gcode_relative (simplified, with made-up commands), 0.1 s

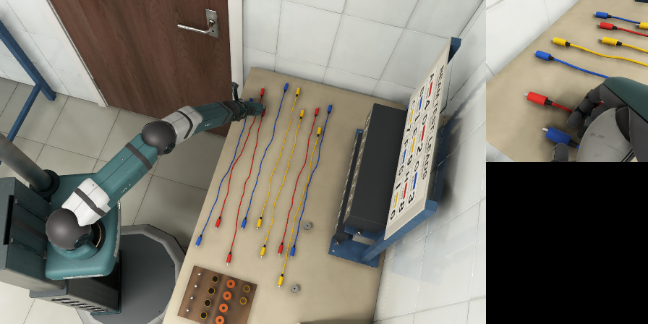R 598 552 833, -13 67 -73, 93 -17 -32, 13, tips 17 28 107, 17 68 108, 6 44 74. Base. Camera 510 -343 2420, 3 38 -93, 100 -8 -1

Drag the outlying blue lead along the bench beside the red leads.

G91 G1 X-1.9 Y-13.8 Z9.4 A-0.3 B-0.1 C-0.3 S13.9
M100 (index) 0.3 -1.3 0.0
